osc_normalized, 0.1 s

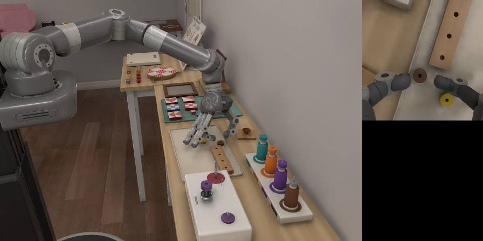R 642 -51 883, 1 -33 -94, -99 -14 4, 34, tips 0 -30 158, 30 118 163, 0 28 160, -30 122 160. Base. Camera 240 -997 1485, 23 86 -46, 96 -28 -4

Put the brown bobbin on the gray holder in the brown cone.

[0.000, 0.000, 0.000, 0.000, 0.000, 0.000, 0.54, 0.000, 0.000, 0.000, 0.000, 0.008, -0.005, 0.000, 0.000, 0.000, 0.000, 0.000, 0.000, 0.000, 0.000, 0.000]
